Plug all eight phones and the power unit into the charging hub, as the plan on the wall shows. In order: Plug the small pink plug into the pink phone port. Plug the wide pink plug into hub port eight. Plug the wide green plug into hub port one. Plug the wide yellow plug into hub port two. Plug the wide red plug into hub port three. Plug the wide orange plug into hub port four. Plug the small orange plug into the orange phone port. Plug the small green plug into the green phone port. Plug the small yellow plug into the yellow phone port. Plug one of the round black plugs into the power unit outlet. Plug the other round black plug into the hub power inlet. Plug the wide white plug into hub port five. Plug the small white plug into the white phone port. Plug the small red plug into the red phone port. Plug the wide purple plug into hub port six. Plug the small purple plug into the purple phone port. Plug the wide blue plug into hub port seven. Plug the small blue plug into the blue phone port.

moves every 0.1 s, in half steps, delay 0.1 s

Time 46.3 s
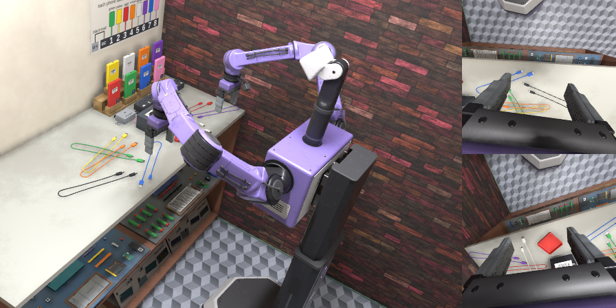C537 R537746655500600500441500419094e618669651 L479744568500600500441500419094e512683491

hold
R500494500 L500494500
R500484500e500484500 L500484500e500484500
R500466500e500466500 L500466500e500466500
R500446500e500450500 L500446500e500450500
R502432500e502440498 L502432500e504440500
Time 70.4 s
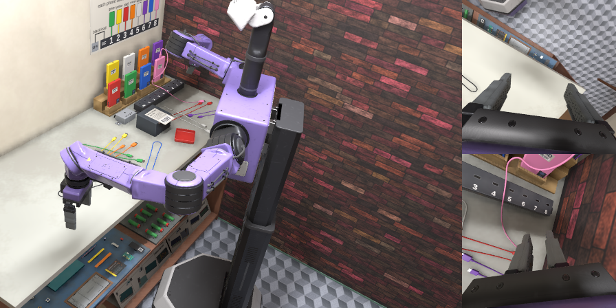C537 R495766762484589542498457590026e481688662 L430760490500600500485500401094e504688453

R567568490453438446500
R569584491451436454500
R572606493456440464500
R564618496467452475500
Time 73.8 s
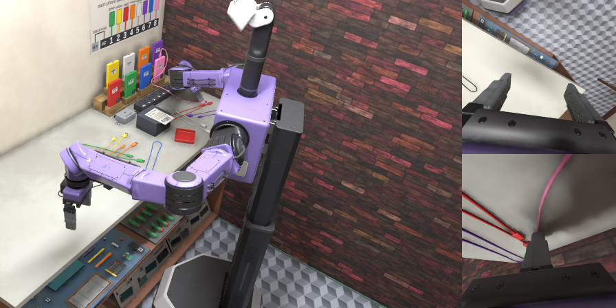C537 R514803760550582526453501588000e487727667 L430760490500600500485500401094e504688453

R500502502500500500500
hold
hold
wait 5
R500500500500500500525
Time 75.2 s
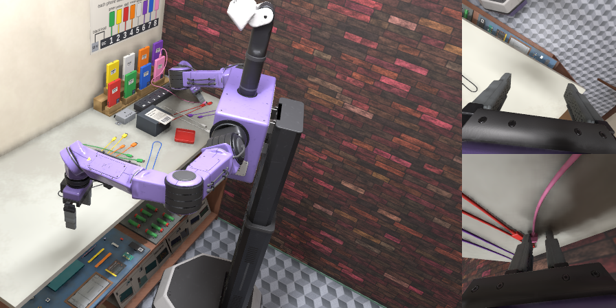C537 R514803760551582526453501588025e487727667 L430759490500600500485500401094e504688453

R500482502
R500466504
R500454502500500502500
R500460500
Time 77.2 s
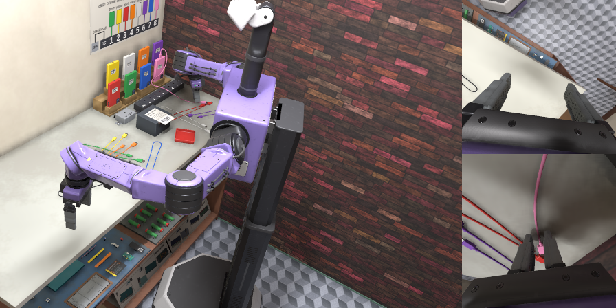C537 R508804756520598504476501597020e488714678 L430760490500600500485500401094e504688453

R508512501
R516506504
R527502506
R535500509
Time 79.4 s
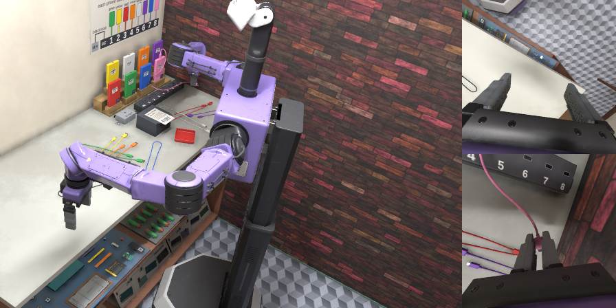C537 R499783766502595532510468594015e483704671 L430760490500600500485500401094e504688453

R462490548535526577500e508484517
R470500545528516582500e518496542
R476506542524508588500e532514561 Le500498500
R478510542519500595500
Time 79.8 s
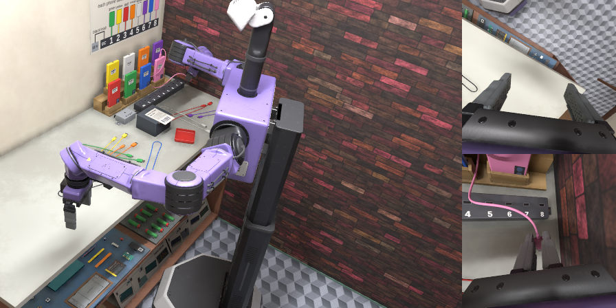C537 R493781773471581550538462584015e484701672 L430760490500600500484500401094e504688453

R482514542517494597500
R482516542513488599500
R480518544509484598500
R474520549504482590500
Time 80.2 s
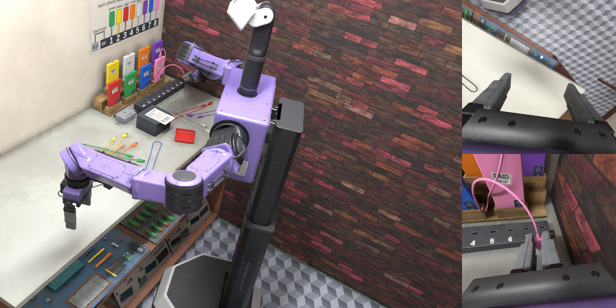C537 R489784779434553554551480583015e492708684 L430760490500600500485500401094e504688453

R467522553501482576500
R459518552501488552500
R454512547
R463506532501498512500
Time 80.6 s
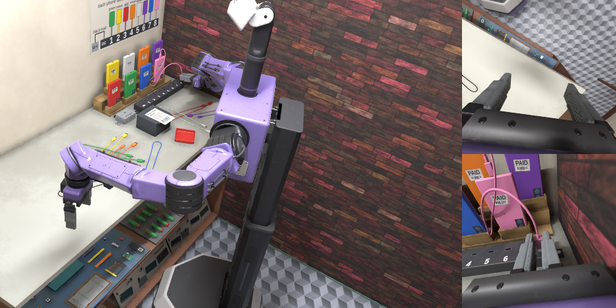C537 R483788787415523547548499588015e509722697 L430759490500600500485500401094e504688453

hold
hold
hold
R500500502
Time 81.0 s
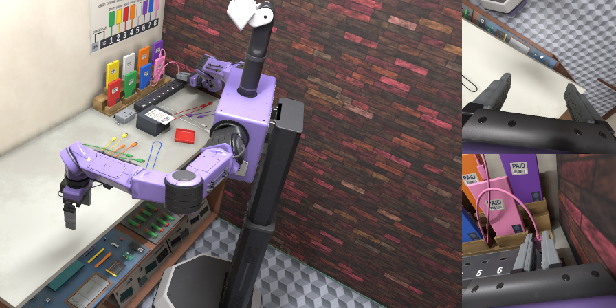C537 R479789790414521547548500588015e514725699 L430760490500600500484500401094e504688453

hold
hold
R500502500
R500504500
R500508500
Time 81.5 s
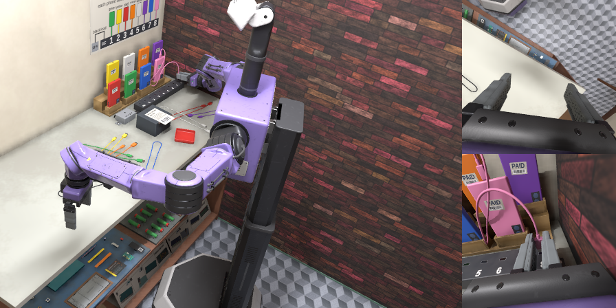C537 R479789790414521547548500588015e514726699 L430760490500600500484500401094e504688453

R500512500
R498516500
R500520500
R500520500
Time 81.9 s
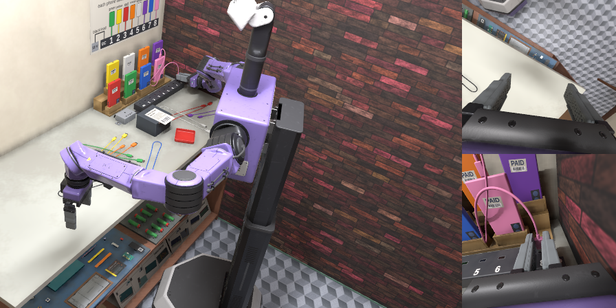C537 R479791790414520547548500588015e515727699 L430759490500600500484500401094e504688453

R500522500
R500526500
R500530502
hold
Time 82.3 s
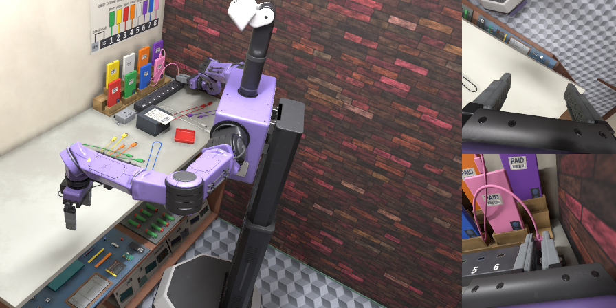C537 R479792790414518547548500588015e517730699 L431760490500600500484500401094e504688453

R500520502
R500512502
R500506502
R498504502
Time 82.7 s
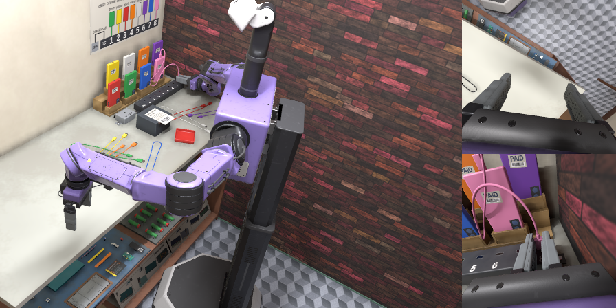C537 R479793790414518547548500588015e518731699 L431760490500600500485500401094e504688453

hold
hold
hold
hold
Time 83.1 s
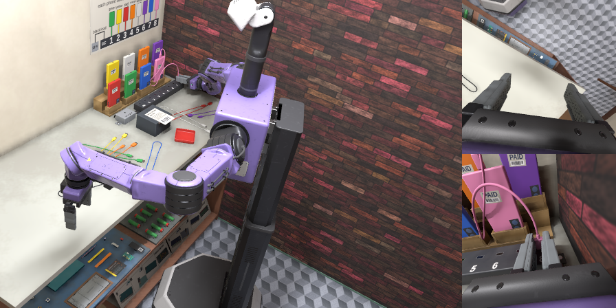C537 R479793790414520547548500588015e517730699 L430760490500600500485500401094e504688453

R500502502500500500500
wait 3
R500502502500500500510
hold
hold
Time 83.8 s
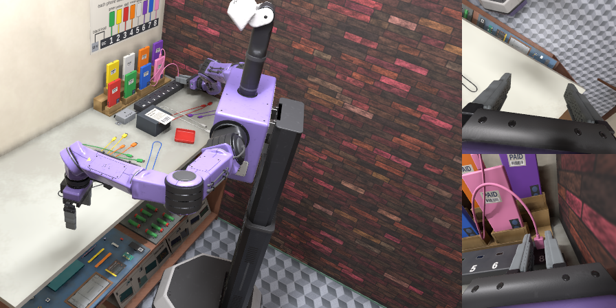C537 R479793790414520547548500588025e517730699 L430760490500600500485500401094e504688453

hold
R505498493
R520492480500500498500
R531488463497502494500
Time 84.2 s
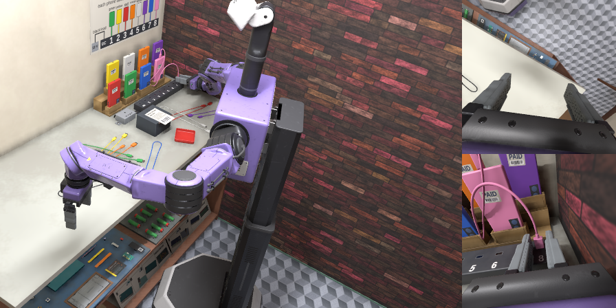C537 R479793790414520547548500588025e517730699 L430759490500600500485500401094e504688453

R533484445494508482500
R525480427491516471500
R516474410490524459500
R504470397487528451500
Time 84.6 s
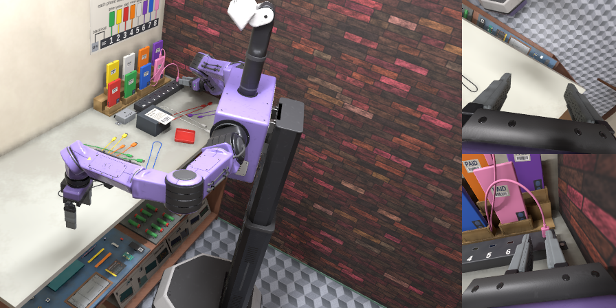C537 R484792781419530550552498585025e507723696 L430759491500600500485500401094e504688453

R495468386487528447500e387370390
R487470379487528445500e406370378
R480472371487526445500e423370363
R473474364485522445500
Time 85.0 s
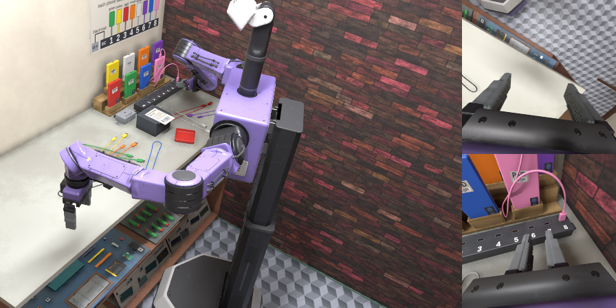C537 R483787764439553558563488577025e488704680 L430760490500600500485500401094e503688453

R468476356485518445500
R466478353483516445500
R464480349483512447500e501390365
R461482347483508449500e522388389
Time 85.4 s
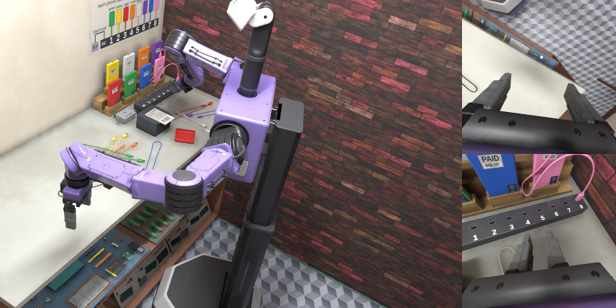C537 R478784742463572558565476572025e480686657 L430760490500600500485500401094e503688453

R459484347481504452500
R459488347479498452500
R459488347478496454500
R457490345476492456500
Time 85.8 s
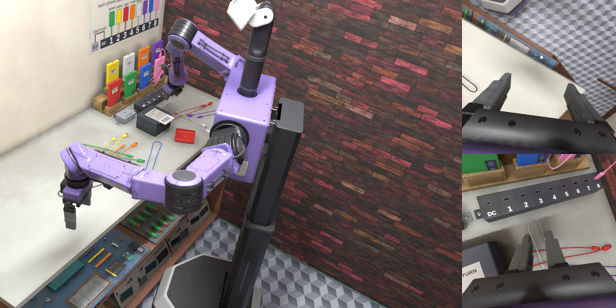C537 R472782718484585551559467574025e484669642 L430760490500600500484500401094e503688453

R455490344474488456500
R455492340472486458500e545448556
R456494335468482459500e532470557
R458496331464480459500e515492553
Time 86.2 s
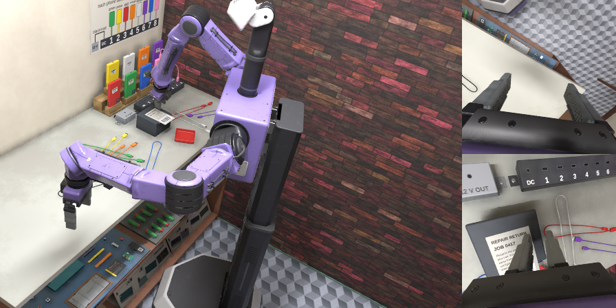C537 R466781694502592539547464581025e493657646 L430760490500600500484500401094e504688453

R462500329460478460500
R464504327458476460500
R467510326456474462500
R471514326455472466500
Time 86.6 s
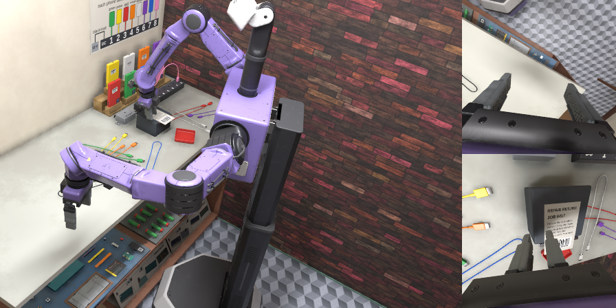C537 R460782668519596522530473592025e494657653 L430760490500600500485500401094e504688453

R475518326453470468500
R479526325455470474500
R486538327464476479500e453574472
R491550342473482487500
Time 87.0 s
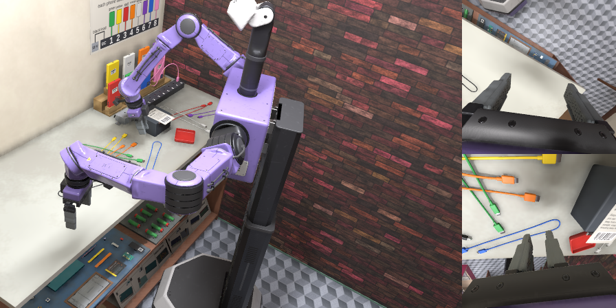C537 R456785641533594504511492599025e488666657 L430760490500600500485500401094e504688453

R498556376
R500552416
R502536454
hold
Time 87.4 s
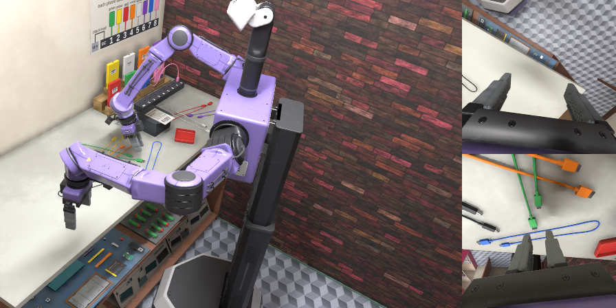C537 R456793623537593498505500600025e482676650 L430760490500600500485500401094e504688453

R501508492
hold
hold
hold
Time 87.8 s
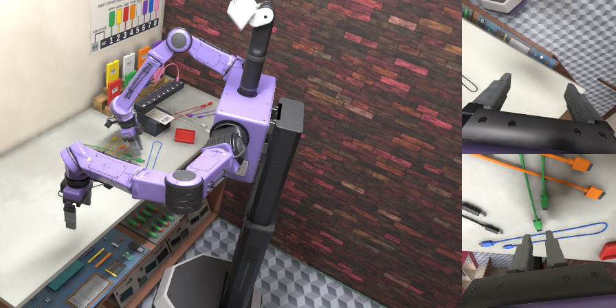C537 R456794621537593498505500600025e481678649 L430759490500600500485500401094e504688453

R502522500
R502544502500498500500
R502556502
R500554502
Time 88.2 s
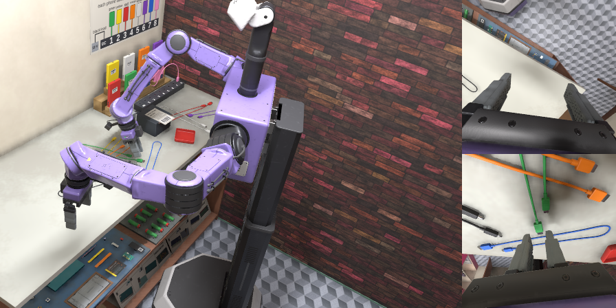C537 R456798621537593498505500600025e481680648 L430760490500600500485500401094e504688453

R500540500
R502526500
R500514500500500500500
hold
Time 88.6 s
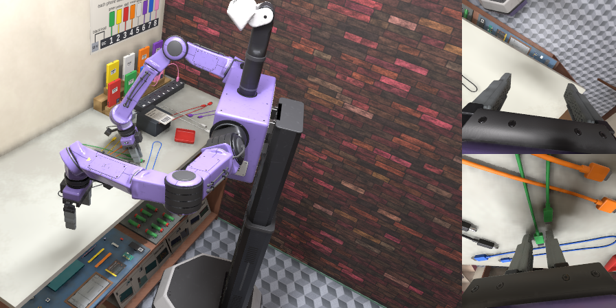C537 R456804621537593498504500600025e479686647 L430760490500600500485500401094e504688453

hold
R500500500500500500475
hold
hold
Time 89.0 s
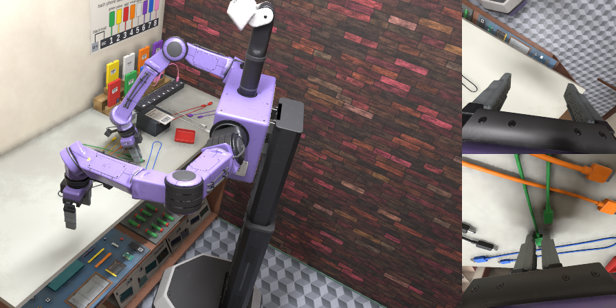C537 R456805621538593498504500600015e479687647 L430760490500600500485500401094e504688453

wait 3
R520486498502500496500
R544472494505500491500
R581462484508500481500
R612464475513500473500
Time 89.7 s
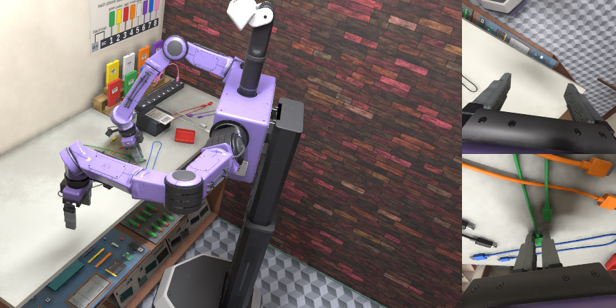C537 R458803621539592499504500600015e479685647 L430760490500600500485500401094e504688453

R636474469517500464500
R645484466521500462500e501492448
R649490466520500460500e499502444
R646492468521500462500
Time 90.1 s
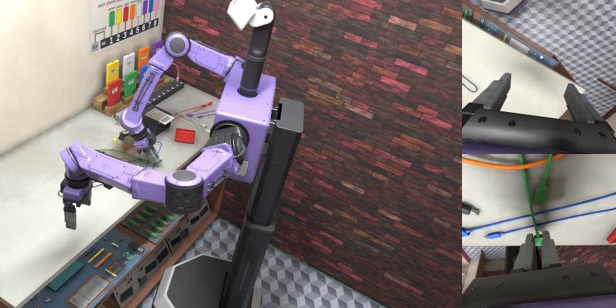C537 R477799616553585506504491600015e480680642 L430760490500600500485500401094e504688453

R628490476515502470500
R603484484510500479500
R568466496
R535444513503500494500
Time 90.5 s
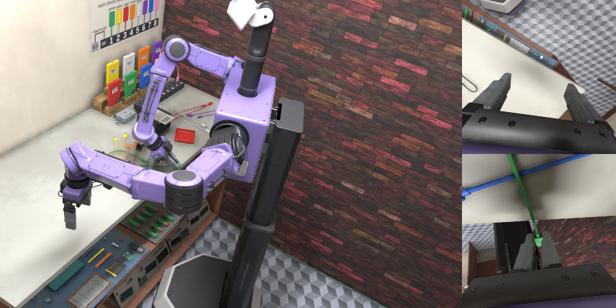C537 R497797612566574513502481598015e480681635 L430760490500600500485500401094e503688453

R504420546
R482406582502502500500
R465412614505506508500e547410568
R453426637510510517500
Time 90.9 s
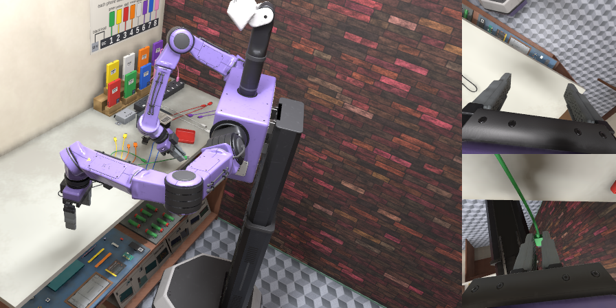C537 R500787617568572514502480598015e483671640 L430760490500600500485500401094e503688453

R444446650517516529500
R438460655522520538500
R436472655523524548500
R434480657523524554500
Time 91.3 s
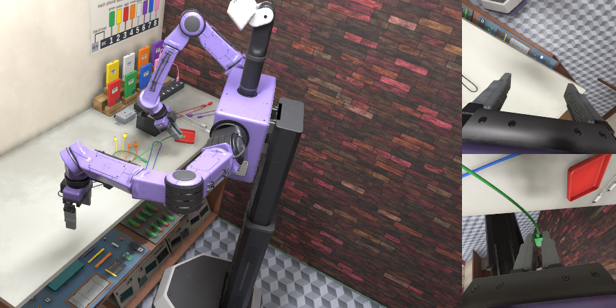C537 R492777639559579514512475596015e492658650 L430760490500600500484500401094e504688453

R433486657522524558500e559448527
R433492657522524562500
R434498651520520566500
R435502645521518568500
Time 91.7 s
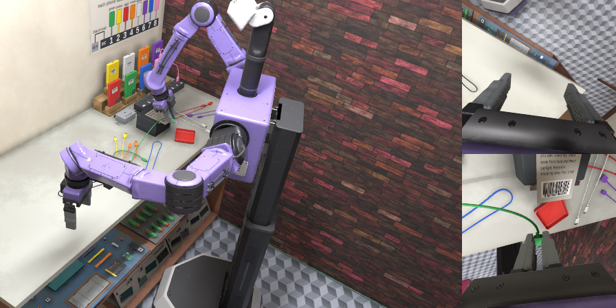C537 R482775663536592517533471590015e501650656 L430760490500600500485500401094e504688453

R440506632521512570500
R445506622521508568500
R450506605518504565500
R456506591518500561500
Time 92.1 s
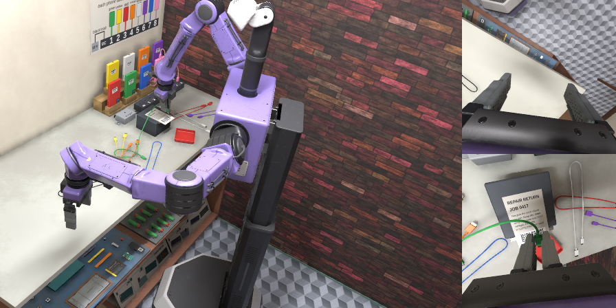C537 R473776684503597525550477583015e504647656 L430759490500600500485500401094e504688453

R459508580517498557500
R465508572517496555500e426566419
R462508570517494555500e423584433
R462510570519492556500e423598455
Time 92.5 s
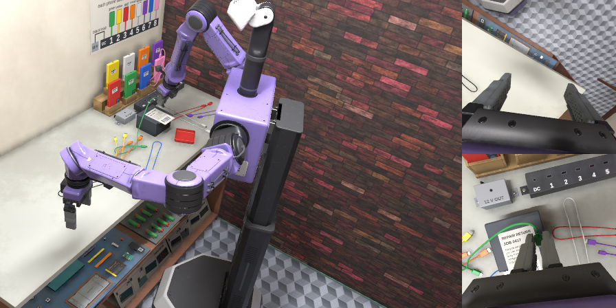C537 R467777697474591533556487582015e497652645 L430759490500600500485500401094e504688453

R461512574524490560500e426614479
R459514576526488562500
R457518580530486563500
R454522583532486565500
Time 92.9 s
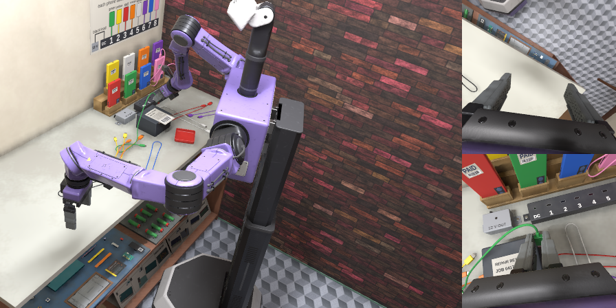C537 R461780707447575539555496583015e485668641 L430760490500600500484500401094e504688453

R450530587532486561500e455674536
R446536587529488555500e471682531
R447540573520490538500e486656517 Le500500500
R449540555512494523500
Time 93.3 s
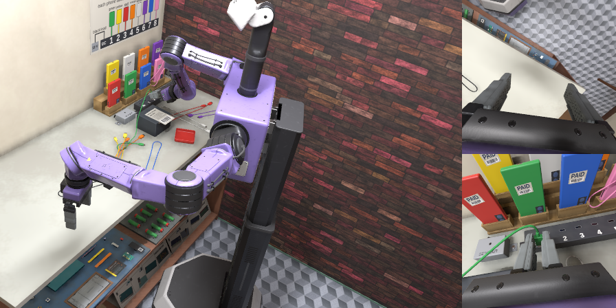C537 R453784721424548544550499587015e478692647 L430759490500600500485500401094e504688453

R463530534
hold
hold
hold
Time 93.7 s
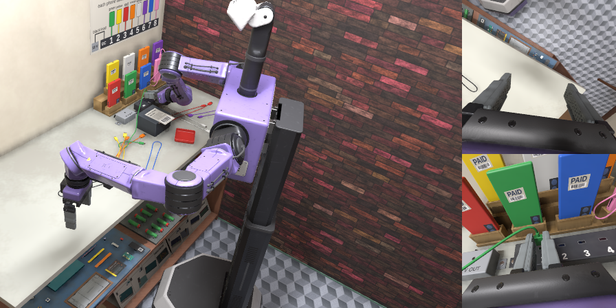C537 R446789728419538544548500588015e477705649 L430760490500600500484500401094e504688453

hold
hold
hold
hold
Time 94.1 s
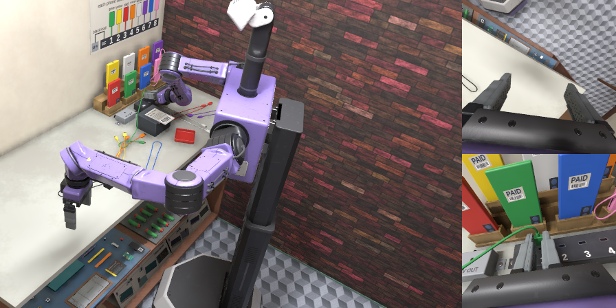C537 R446789728419538544548500588015e477706649 L430760490500600500485500401094e504688453

R500504500
R500506500
R500512500e499510494
R500514500e501522490
R500518500e501526488
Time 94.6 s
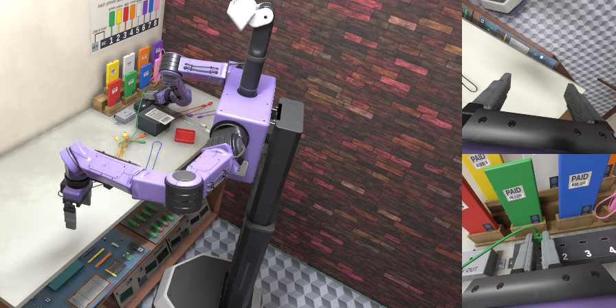C537 R446790728419538544548500588015e477707649 L430760490500600500484500401094e504688453

R500518500e501526488
R500520500e501522494
R500524500e502520498
R500526500e502516502
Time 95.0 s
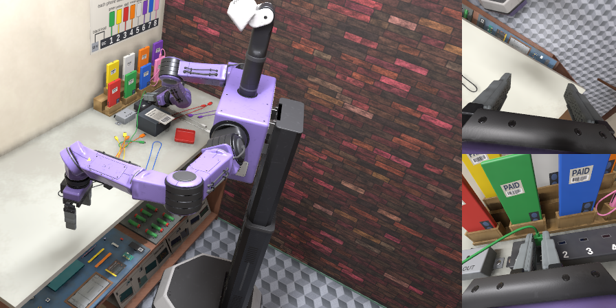C537 R446792728418537545548500588015e478711648 L430760490500600500484500401094e504688453

R500528500e502514504
R500528500e502510504
R500522500e502508500
R500510500e500498498
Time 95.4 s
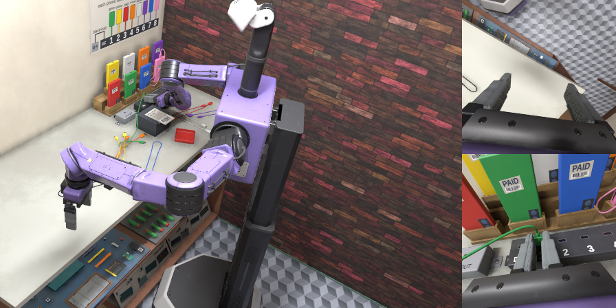C537 R446794728418535545548500588015e478713648 L431760490500600500485500401094e504688453

R500504500495500494500
R500502500
hold
hold
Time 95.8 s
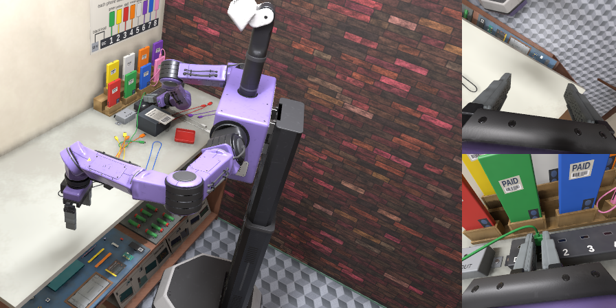C537 R446794728418537545548500588015e478712648 L430760490500600500485500401094e504688453

hold
R502502500500500498510
hold
hold
